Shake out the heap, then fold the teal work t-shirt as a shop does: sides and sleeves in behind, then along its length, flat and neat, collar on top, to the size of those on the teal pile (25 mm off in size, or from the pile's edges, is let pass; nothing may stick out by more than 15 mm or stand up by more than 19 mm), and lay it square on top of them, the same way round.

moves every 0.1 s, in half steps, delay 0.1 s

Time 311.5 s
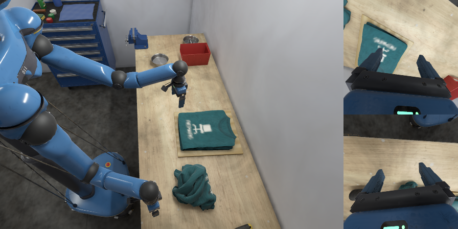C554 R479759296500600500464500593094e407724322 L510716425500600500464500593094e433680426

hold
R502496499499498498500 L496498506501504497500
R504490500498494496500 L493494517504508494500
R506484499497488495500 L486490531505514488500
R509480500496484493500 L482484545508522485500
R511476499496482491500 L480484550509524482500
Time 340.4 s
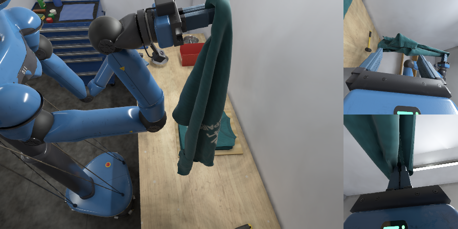C554 R521556347598483513487500599007e482644343 L470669428575500434500400500094e374722438

R496628542
R496556520
R500464469
R508382412
R512340378
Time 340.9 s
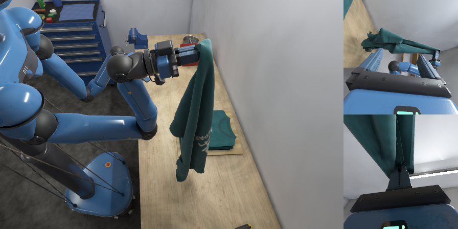C554 R521579353598482512487501599007e475668348 L471669429575500434500400500094e374722438

R503432443
R490572547
R487644615
R496552560499500498500
R509416454
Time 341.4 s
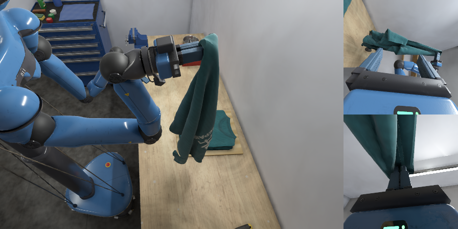C554 R521576349598483513487500599007e476665346 L470668426575501434500400499094e374722438

R511356390
R498460445
R484594545
R486636603
R500524545
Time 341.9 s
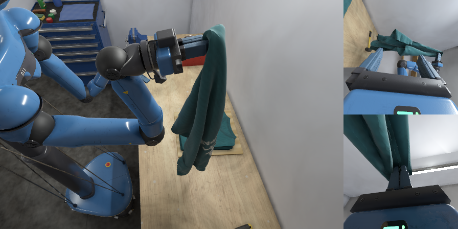C554 R521570343598482513487499599007e480658341 L470668426575501434500400499094e374722438

R513394449
R509366404
R495488467
R485612556
R486644603
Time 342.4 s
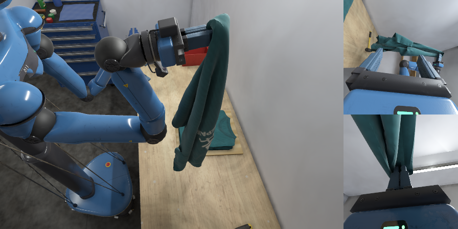C554 R522563341598482513487500599007e482651336 L471669428575500434500400500094e374722439

R492584584
R498504537
R502412481
R504350440
R503332428
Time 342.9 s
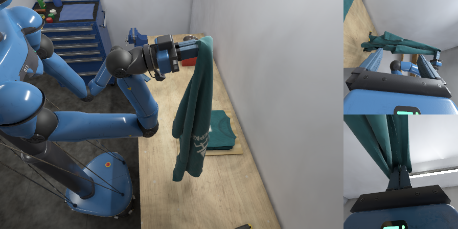C554 R521574355598482513487501599007e476663349 L471669430575500434500400501094e374722439

R498384450
R495452485
hold
hold
hold
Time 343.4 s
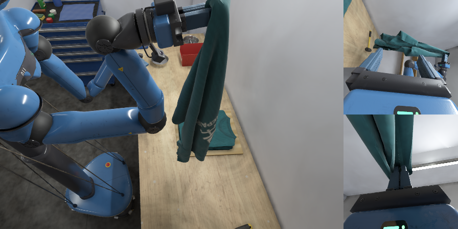C554 R521550344598482513487500599007e483638340 L470669427575500434500400500094e374722438

hold
hold
hold
hold
hold
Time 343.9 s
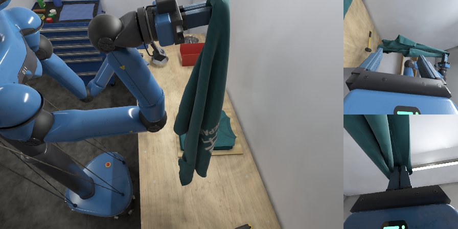C554 R522550344598482513487500599007e483638340 L471669428575500434500400500094e374722438

R500498509
R500498509
hold
hold
hold
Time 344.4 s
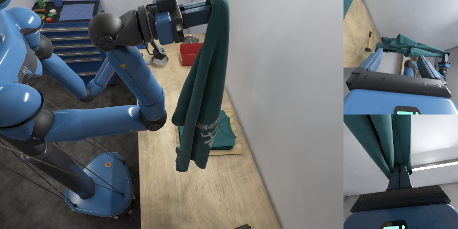C554 R522550346598482513487500599007e483638341 L471669428575500434500400500094e374722438

hold
hold
hold
hold
hold
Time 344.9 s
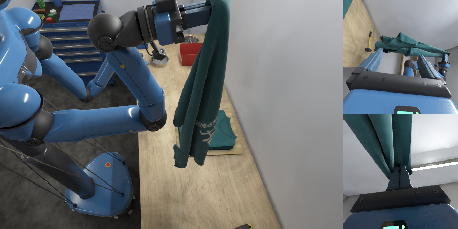C554 R522550345598482513487500599007e483638341 L471669428575500434500400500094e374722438

hold
hold
hold
hold
hold
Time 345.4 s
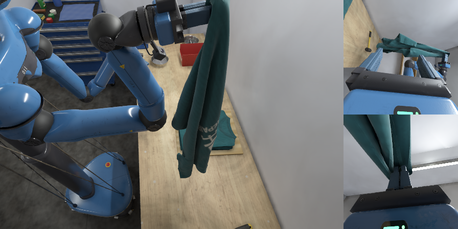C554 R522550345598482513487500599007e483638341 L470669428575500434500400500094e374722438

hold
hold
hold
hold
hold
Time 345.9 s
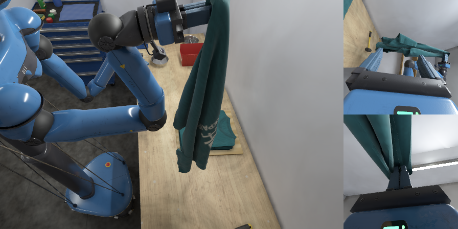C554 R522550346598482513487500599007e483638341 L471669428575500434500400500094e374722438

hold
hold
hold
hold
hold
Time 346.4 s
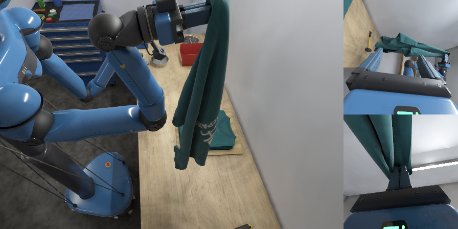C554 R522550346598482513487500599007e483638341 L471669428575500434500400500094e374722438

hold
hold
hold
hold
hold
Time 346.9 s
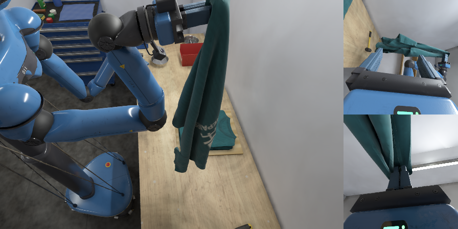C554 R522550346598482513487500599007e483638341 L471669428575500434500400500094e374722438

hold
hold
hold
hold
hold
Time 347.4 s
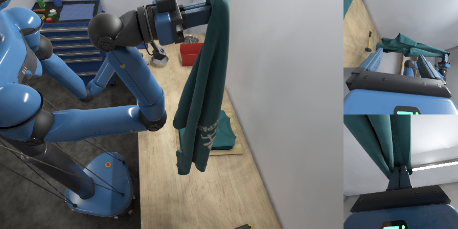C554 R522550346598482513487500599007e483638341 L471669428575500434500400500094e374722438

hold
hold
hold
hold
hold
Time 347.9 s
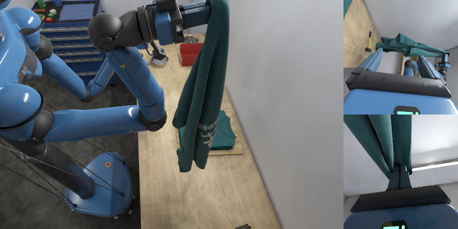C554 R522550346598482513487500599007e483638341 L471669428575500434500400500094e374722438

hold
hold
hold
hold
hold
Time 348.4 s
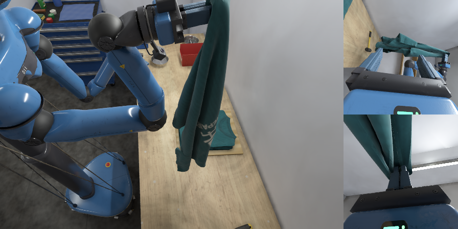C554 R522550346598482513487500599007e483638341 L471669428575500434500400500094e374722438

hold
hold
hold
hold
hold
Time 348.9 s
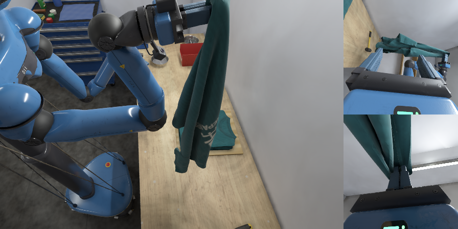C554 R522550346598482513487500599007e483638341 L471669428575500434500400500094e374722438

hold
R500504500500496500500 L500502496497502504500
R499512498500490500500 L503506492493502508500
R500518496500486500500 L506510486486502513500
R501524493500482500500 L508514480484504517497
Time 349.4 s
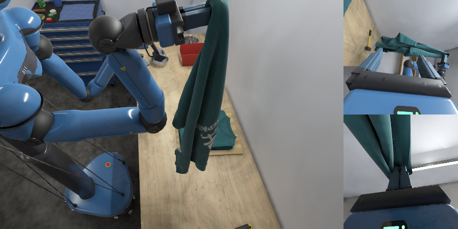C554 R522551346597482516484500599007e483639338 L471669427575501434503400503094e374722438

R501526493500480500500 L508516480485504519500
R502526495500478500500 L508516480483502520496
R501524497499478498500 L507514483483502520500
R498524496499480498500 L507514483485504519500
R498524496500480500500 L507514483485504519500
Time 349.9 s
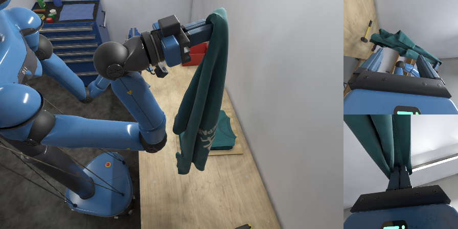C554 R522558344593482534466500594007e483647324 L473674422572503431521404518090e374723437

R500526496500478500500 L507514483483504520500
R500526496500478500500 L507514483483504520500
R500524496500480500500 L509514482483502520496
R500524496500480500500 L506514481485502519500
R499526494500480500500 L506514481485504519495
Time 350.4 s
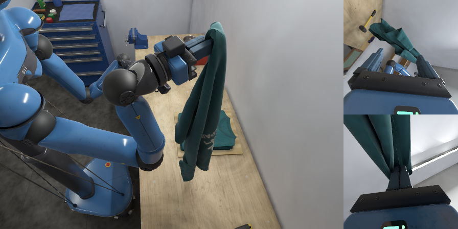C554 R522566343584483551449500586007e480655312 L476678417569505428539414532090e375722436

R497526495500480500500 L507514483483504520500
R498524496499480498500 L507514483483502520500
R500524496499480498500 L507514483485502519500
R499526494500480500500 L507514483485504519500
R497526495500478500500 L506514481483504520500
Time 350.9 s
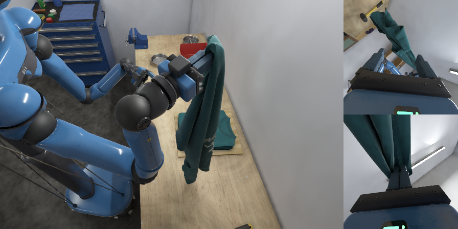C554 R522573342573483566434500575007e476663304 L478682412566505425555428543085e376722435

R497524495500478500500 L506514481483502520497
R497524495500480500500 L507514483483502520500
R497526495500480500500 L507514483485504519495
R497526495500480500500 L507514483484504517500
R499524494500480500500 L507514483482502518500
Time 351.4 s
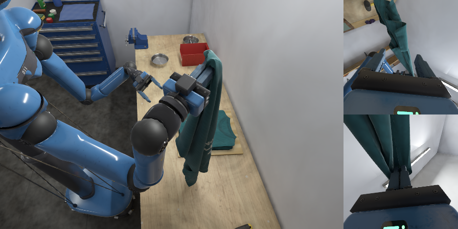C554 R522581340559483579420500560007e472669299 L480686407563505422568447551080e376722434

R499526494500480500500 L507514483483502520500
R497526495500480500500 L506512481483504520500
R497526495500480500500 L508514480483504520500
R496526493500480500500 L507514483485504519497
R496524493500480500500 L507514483485504519500
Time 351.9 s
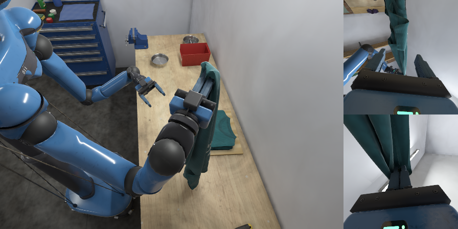C554 R522588338543483588410500544007e470673297 L483690402560503420577470556080e377722433

R496524493500480500500 L507512483483502520496
R496526493500480500500 L507512483483502520500
R496524493500480500500 L507514483485504519497
R497518495499484498500 L506510486487504515500
R498514496499488498500 L505506491491502509500
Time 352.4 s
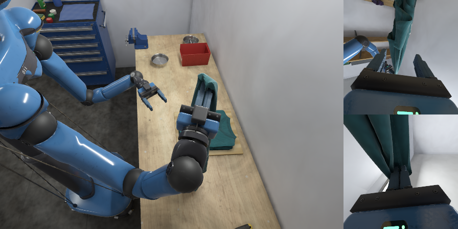C554 R521595336526483595404499526007e469674296 L485694397557501418582494557075e378722432

L501502497495500504500
R498500501
hold
hold
hold
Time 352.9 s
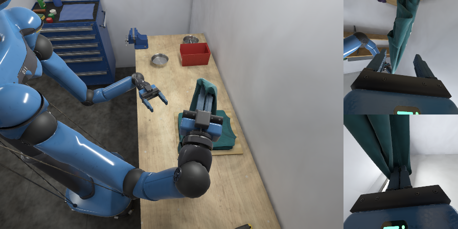C554 R521597336521483596402500521007e469674296 L486695396556500417583500556075e379722432

L500500500
R499500498
R500500496
hold
hold
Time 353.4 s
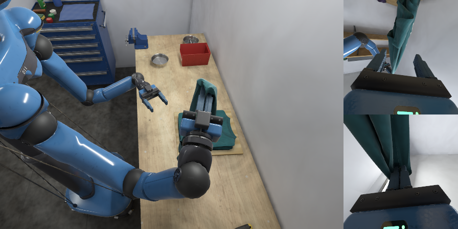C554 R521597335521483596402500521007e469674296 L486695396556500417583500556075e379722432

hold
hold
hold
hold
hold
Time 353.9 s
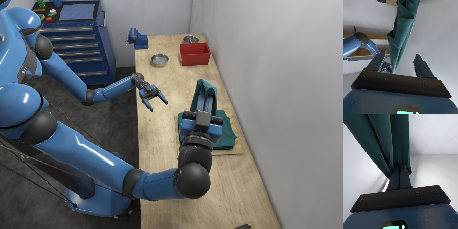C554 R521597335521483596402500521007e469674295 L486695396556500417583500556075e379722432

hold
hold
hold
hold
hold
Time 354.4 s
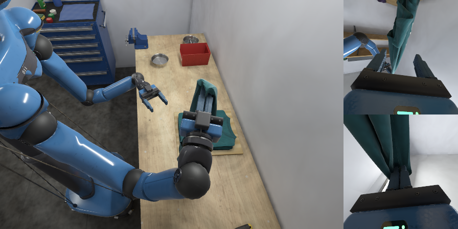C554 R521597335521483596402500521007e469674295 L486695396556500417583500556075e379722432

hold
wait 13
L507506492500500500503
L514514484500502500505
L524522475
L530528470500502500508
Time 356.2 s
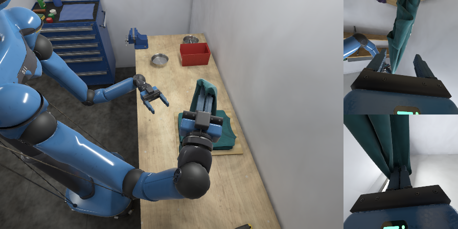C554 R521597335521483596402500521007e469674295 L488697394555500417583500555076e380721432

L533532468500502500500
L533532468500504500503
L533532468
R498498501 L533530466500502500503
L532530469500502500500
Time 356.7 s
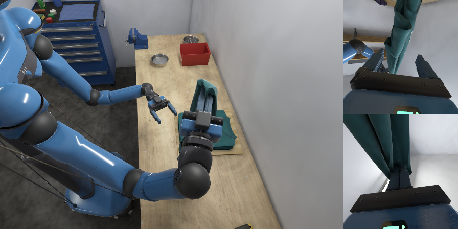C554 R521597335521483596402500521007e469674295 L498706385553500415585500553089e387719430

L532532469501504502504
L533530468
L532530469502502499500
L525524474
L518516482500502500500
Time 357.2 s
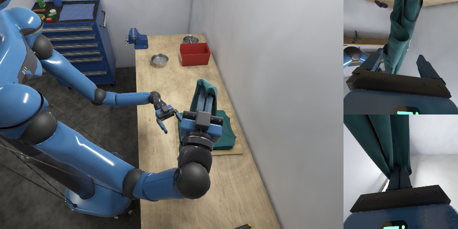C554 R521597335521483596402500521007e469674296 L507715376551500414586500551093e396715427

L509508491
hold
hold
hold
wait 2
L504500489
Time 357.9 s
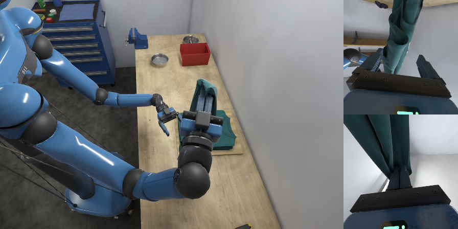C554 R521597335521483596402500521007e469674295 L509716374550500413587500550093e399713427

L509498478
L516496463
L520496455
L521498452
L523496451
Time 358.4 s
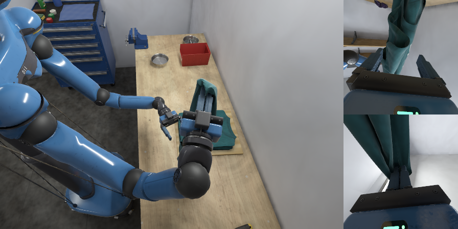C554 R521597335521483596402500521007e469674296 L512716367550500413587500550093e403711424

L523496451
L520496455
L515498462
L511498472
L505498487
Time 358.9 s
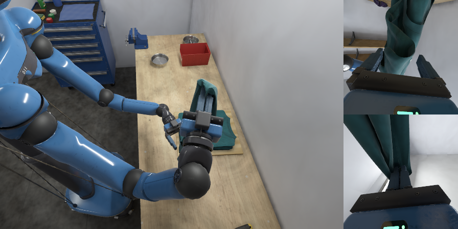C554 R521597335521483596402500521007e469674295 L518715354550500413587500550093e410705418

hold
hold
L498500501500500500478
L500500500
hold
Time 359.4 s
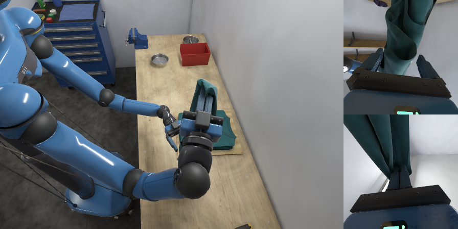C554 R521597335521483596402500521007e469674295 L519715352550500413587500550093e411704417

hold
hold
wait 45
L498498501500500500490
L498498501500500500490
L500500500500500500490
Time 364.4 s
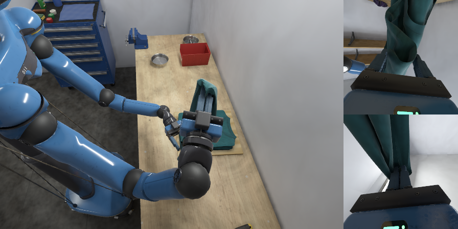C554 R521597335521483596402500521007e469674295 L519715352550500413587500550071e412704417

L500500500
L498498501500500500490
L498498501500500500490
L500500500500500500490
hold
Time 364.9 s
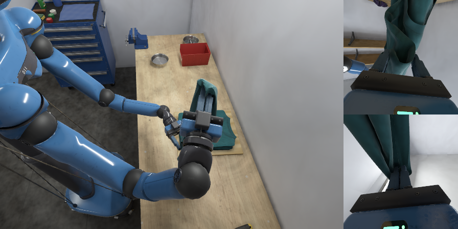C554 R521597335521483596402500521007e469674295 L519715352550500413587500550061e412704417

L498498501500500500490
hold
hold
hold
L499500498500500500490
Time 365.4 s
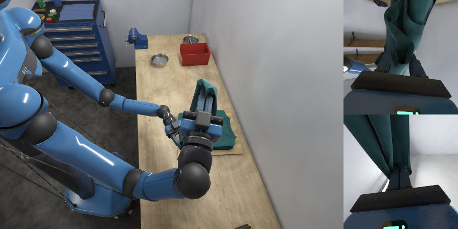C554 R521597335521483596402500521007e469674295 L519715353550500413587500550047e411704417

L499500498500500500490
L500498500500500500490
L498498501500500500490
L498498501502500499497
hold
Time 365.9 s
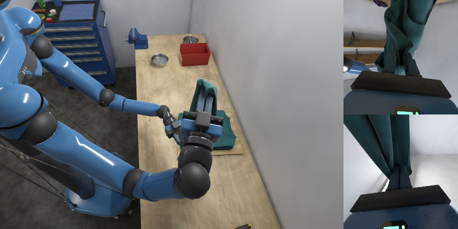C554 R521597335521483596402500521007e469674295 L519715352550500413587500550027e411704417

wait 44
L500500500500500500490
L500500500500500500490
L498498501500500500490
hold
L498500501500500500491
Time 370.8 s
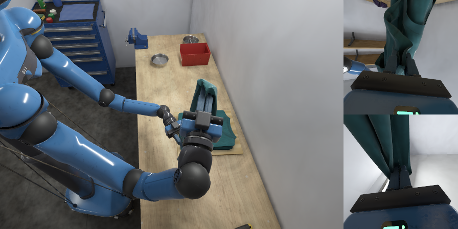C554 R521597335521483596402500521007e469674295 L519715352550501413587500550014e411704417

L500500500500500500493
L500498500500500500493
L500498500500500500493
hold
hold
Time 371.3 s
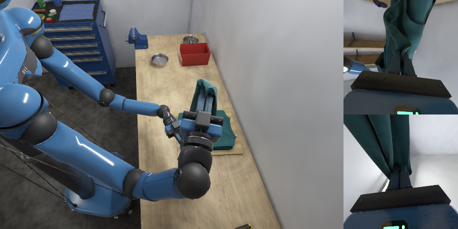C554 R521597335521483596402500521007e469674295 L519715352550501413587500550009e412704417

hold
hold
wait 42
R502494499502502508500 L490488507497500504500
R505490496503504516500 L481476516497500508500
R507486492504508522500 L470462526497502512500
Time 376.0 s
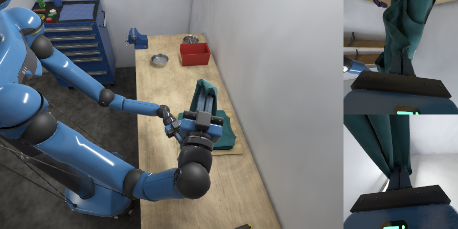C554 R522597335522483596402498522007e469674295 L518714353550501413587501550009e411705418

R509484491505512529500 L462452532496502515500
R512484492505512533500 L460448533497504517500
R512486492505512533500 L462448532497504517500
R513488489505512533500 L463448529495504518500
R513488489505512533500 L464450526495504518500
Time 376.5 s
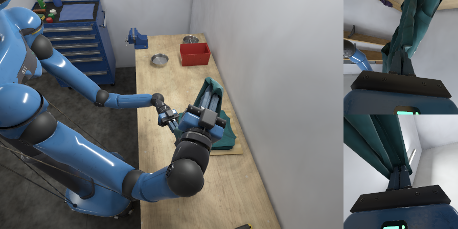C554 R525594333535487593409470531007e469671294 L509702361548506412586515548009e403711422

R514488491504512531500 L463450525497504517500
R514488491506514530500 L462450523497504517500
R511488490509514531500 L465448524495502518500
R511488490510514531500 L465448524495502518500
R512488492512516530500 L464450522497504517500
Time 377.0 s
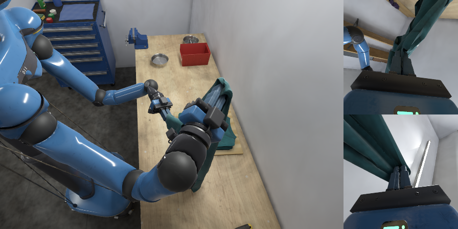C554 R529591330549495587427443538007e471667292 L499688368545511411583531546009e399713425

R512490492512516530500 L464452522496504515500
R512492492512514530500 L466452521496504515500
R512492492512516530500 L466452517497504517500
R511492490512516530500 L467450514497504517500
R511494490511516528500 L466450512495504518500
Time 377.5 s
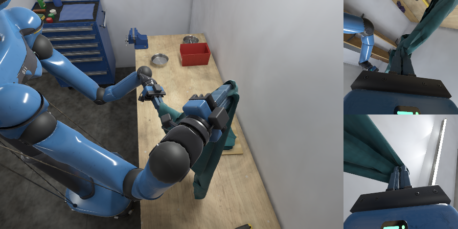C554 R533588327562502579453421539007e472663292 L489675374540515410578546542009e401712427

R513496489515516526500 L466452508496502515500
R511498490517518525500 L467452505496502515500
R511498490517518525500 L467452505497504517500
R511498490519518524500 L469454504497504517500
R512498492519518524500 L469454504496502515500
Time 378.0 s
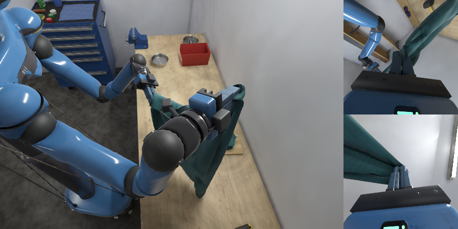C554 R536588325572509569481407531007e474659293 L480662376535518408571559539009e405710429

R512498492519518524500 L468452502496502515500
R511498490519518524500 L468452502496504515500
R511500490518518523500 L469454500496504515500
R511500490518520523500 L470452497497504517500
R511502490518520523500 L470452497497502517500
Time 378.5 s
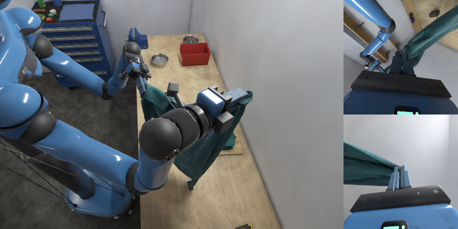C554 R539588322580515558508401515007e475656295 L472649377530520407562570535008e411705430

R509502491521520521500 L471454494496502515500
R509502491522520518500 L470454493496504515500
R509502491522520518500 L471454490496504515500
R511504490522522518500 L472456487496502515500
R511506490522522518500 L471456485496502515500
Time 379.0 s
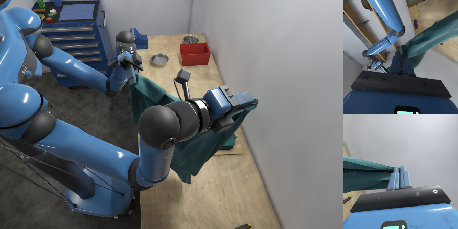C554 R543589319586522545528404492007e477654298 L464636375525521405551580531008e419698430

R510508493522520518500 L472454485496504515500
R509508491522522518500 L472454485496504515500
R511508490521522516500 L472454485496502515500
R510508493521522516500 L472454485496502515500
R509506491523522515500 L472456483498504514500
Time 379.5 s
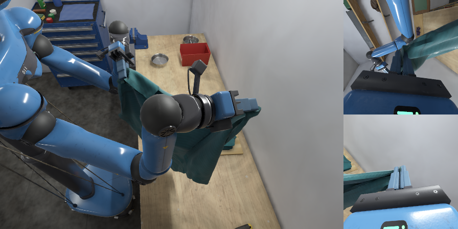C554 R546591317590528532539415465007e479653302 L456624371519522404539588528008e427689427

R509506491524522513500 L472456483498504514500
R509506491523524511500 L473456482496502515500
R509508491523524511500 L472454480496502515500
R509508491525524510500 L472454480496502515500
R509510491525524510500 L474456479496502515500
